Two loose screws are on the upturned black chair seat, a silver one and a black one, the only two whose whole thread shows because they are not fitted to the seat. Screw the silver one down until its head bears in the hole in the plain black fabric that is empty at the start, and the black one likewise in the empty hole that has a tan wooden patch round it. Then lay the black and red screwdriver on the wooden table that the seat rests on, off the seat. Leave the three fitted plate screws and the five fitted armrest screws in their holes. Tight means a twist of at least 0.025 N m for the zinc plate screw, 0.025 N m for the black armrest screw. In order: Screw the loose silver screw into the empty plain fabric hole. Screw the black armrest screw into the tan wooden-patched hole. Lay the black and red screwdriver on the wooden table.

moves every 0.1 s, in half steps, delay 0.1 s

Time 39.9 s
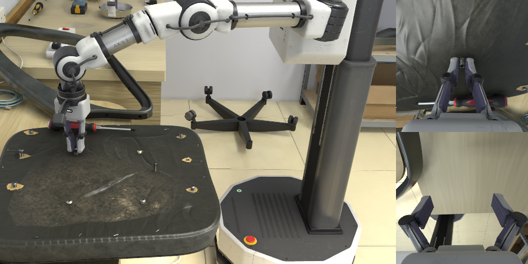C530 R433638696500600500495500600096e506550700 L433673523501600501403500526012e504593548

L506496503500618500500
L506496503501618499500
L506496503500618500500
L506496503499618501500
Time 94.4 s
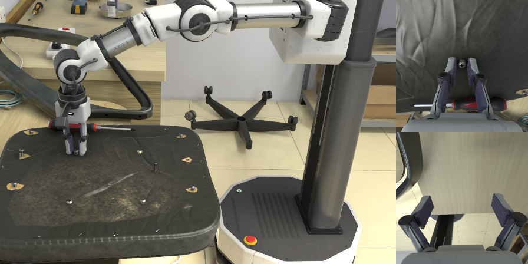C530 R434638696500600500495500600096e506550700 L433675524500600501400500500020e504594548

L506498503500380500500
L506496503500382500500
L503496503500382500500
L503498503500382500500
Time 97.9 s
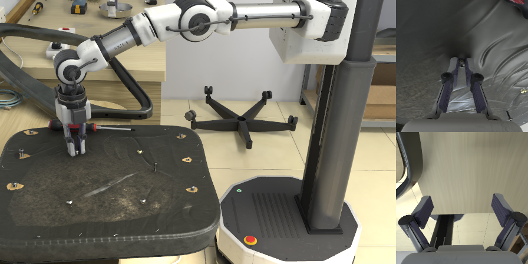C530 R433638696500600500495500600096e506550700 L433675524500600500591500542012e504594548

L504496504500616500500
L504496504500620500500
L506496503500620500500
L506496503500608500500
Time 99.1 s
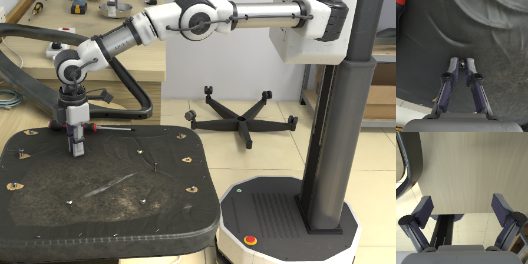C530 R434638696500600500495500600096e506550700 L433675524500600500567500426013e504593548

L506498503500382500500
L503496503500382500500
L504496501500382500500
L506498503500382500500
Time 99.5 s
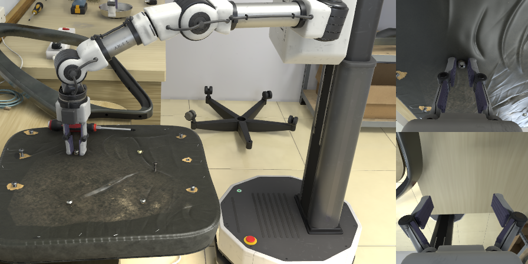C530 R434638696500600500495500600096e506550700 L433675524500600500600500504020e504594548

L506498503500380500500
L506496503500382500500
L506496503500382500500
L506496503500384500500
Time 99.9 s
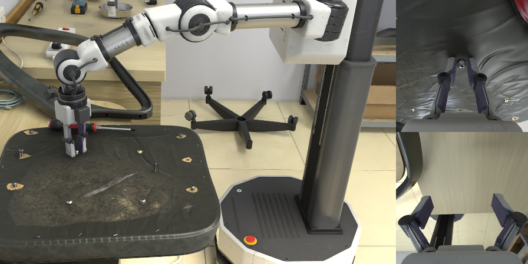C530 R434638696500600500495500600096e506550700 L433675524500600500559500580020e504595548

L506498503500384500500
L506496503500382500500
L506496503500382500500
L504496501500380500500
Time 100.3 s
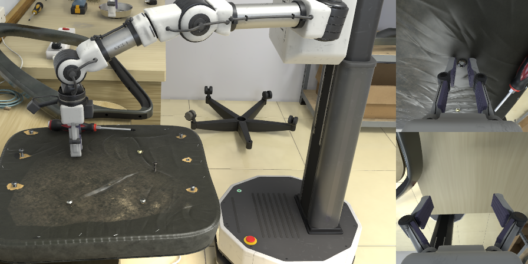C530 R434638696500600500495500600096e506550700 L433675524501600500477500597020e504595548

L504498501500380500500
L506498503500382500500
L506498503500382500500
L506496503499382501500
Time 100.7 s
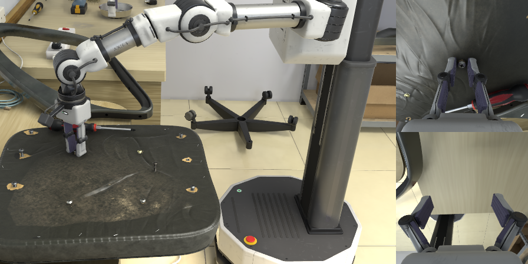C530 R434638696500600500495500600096e506550700 L433675524501600501410500543020e504595548

L506496503499384501500
L506496503500382500500
L504498501500382500500
L504498501500382500500
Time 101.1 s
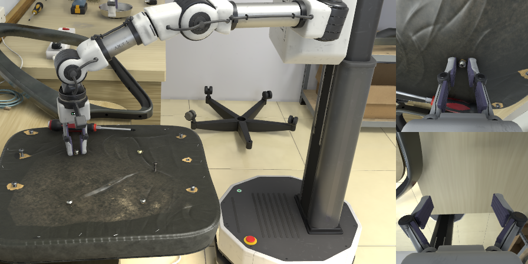C530 R434638696500600500495500600096e506550700 L433675524500600500410500457020e504594548

L504496504500382500500
L506496503499380501500
L506496503499390501500
L504498501500432500500
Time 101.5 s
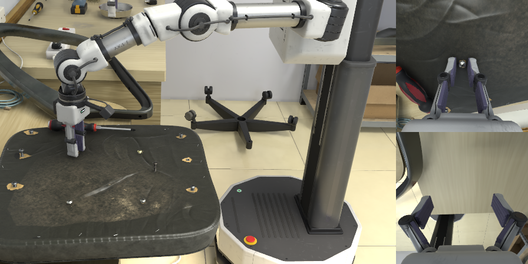C530 R433638696500600500495500600096e506550700 L433675524500600500476500403020e504594548

L504498501500476500500
hold
hold
L504496504500550500487
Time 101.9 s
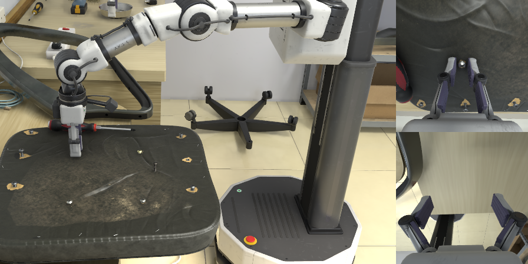C530 R433638696500600500495500600096e506550700 L433675524500600500507500400020e504594548

L504496504500598500500
L506498503500618500500
L506498503500620500500
L506498503500618500500
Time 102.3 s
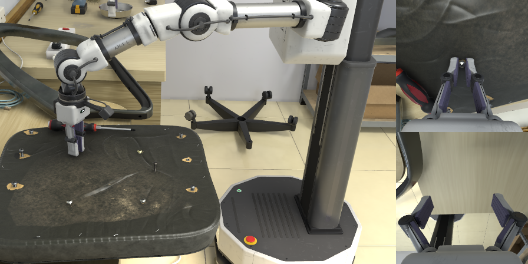C530 R434638696500600500495500600096e506550700 L433675524500600500451500413012e504594548

L506498503500618500500
L506498503500618500504
L506498503500618500500
L506498503500618500500
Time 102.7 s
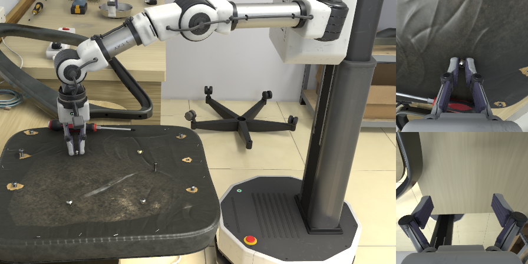C530 R434638696500600500495500600096e506550700 L433675524500600500402500483012e504594548

L506498503500618500500
L506498503500618500500
L506498503500618500500
L506498503499618499500
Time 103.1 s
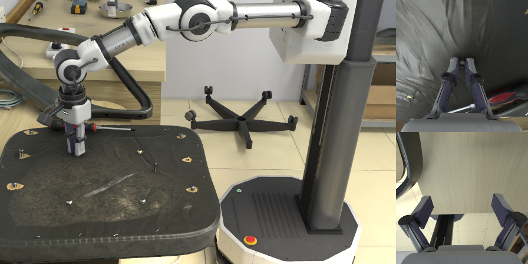C530 R434638696500600500495500600096e506550700 L433675524500600500424500565012e504594548

L504498504499618499500
L504498504500618500500
L504498504500618500500
L506498503500618500500
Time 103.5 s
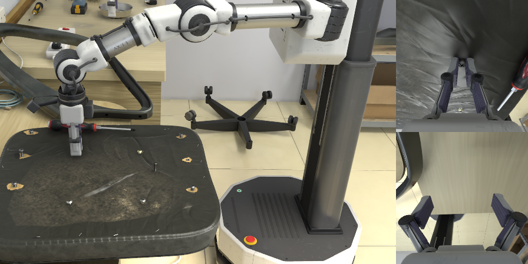C530 R434638696500600500495500600096e506550700 L433675524501600500503500600012e504595548

L506498503500618500500
L504498504500618500500
L504498504500616500500
L504498504500618500500
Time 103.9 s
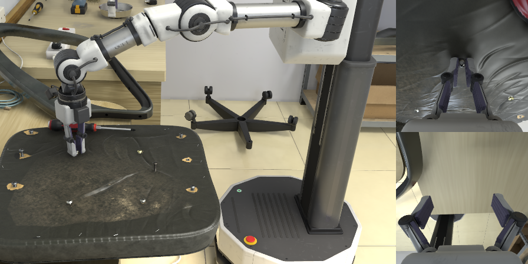C530 R434638696500600500495500600096e506550700 L433675524501600500579500561012e504594548

L504498504500618500500
L504498504500616500500
L504498504500616500500
L504498504501620501500
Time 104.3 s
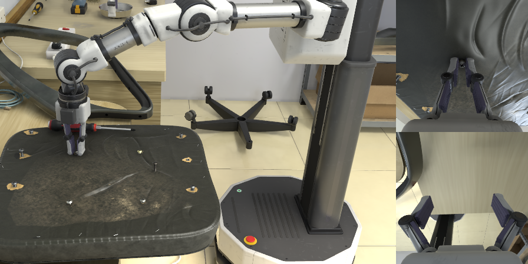C530 R434638696500600500495500600096e506550700 L433675524500600499598500478012e504594548

L504498504501610501500
L506498503500570500500
L506498503500524500500
hold
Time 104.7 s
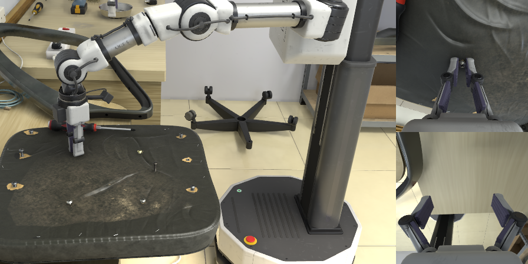C530 R434638696500600500495500600096e506550700 L433675524500600500557500418012e504594548

hold
L504496504500450500510
L504496504500402500508
L504496504500384500500
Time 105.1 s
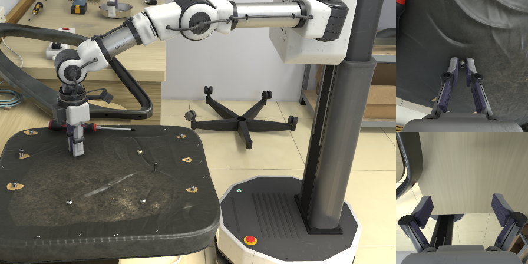C530 R434638696500600500495500600096e506550700 L433675524500600500567500426013e504594548

L506498503500382500500
L506498503500382500500
L504496501500382500500
L504496501500382500500
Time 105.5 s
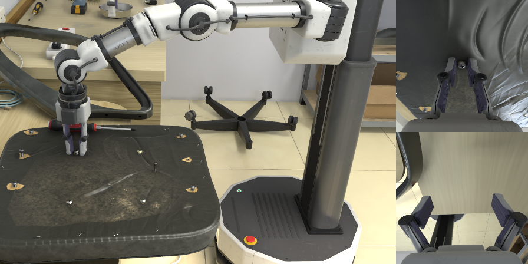C530 R434638696500600500495500600096e506550700 L433675524500600500600500504020e504594548

L506498503500380500500
L506496503500382500500
L506496503500382500500
L506496503500382500500
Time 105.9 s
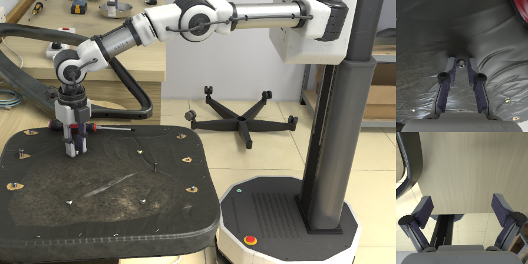C530 R434638696500600500495500600096e506550700 L433675524500600500560500580020e504595548

L506496503500382500500
L506496503500380500500
L506498503500382500500
L506498503500382500500
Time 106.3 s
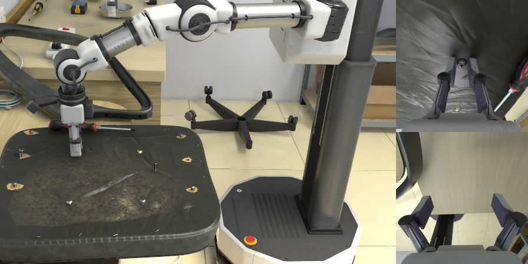C530 R434638696500600500495500600096e506550700 L433675524500600500476500597020e504594548

L506498503500382500500
L504496501500382500500
L504496501500382500500
L506496503500382500500
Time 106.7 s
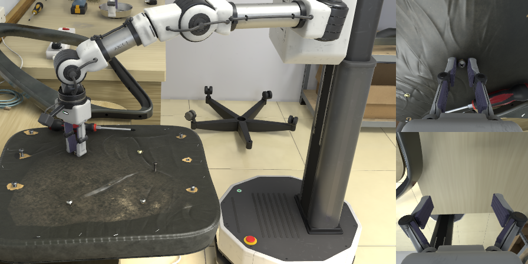C530 R434638696500600500495500600096e506550700 L433675524500600501410500543020e504595548

L506496503500382500500
L506496503499380501500
L506498503499382501500
L504498501500382500500
